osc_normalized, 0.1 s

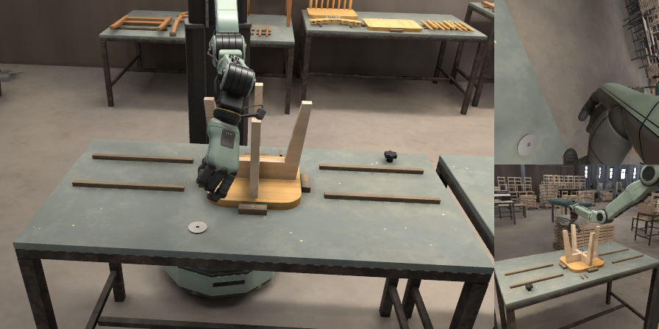R 805 -122 161, -22 -44 -87, 96 5 -27, 36, tips 20 18 135, 20 93 136, 8 53 90, -13 48 80. Base. Camera 1761 -193 753, -86 15 -49, 16 99 2

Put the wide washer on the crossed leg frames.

[-0.024, -0.077, -0.107, 0.144, -0.024, 0.017, 0.38, 0.000, 0.000, 0.000, 0.000, 0.000, 0.000, 0.000, 0.000, 0.000, 0.000, 0.000, 0.000, 0.000, 0.000, 0.000]
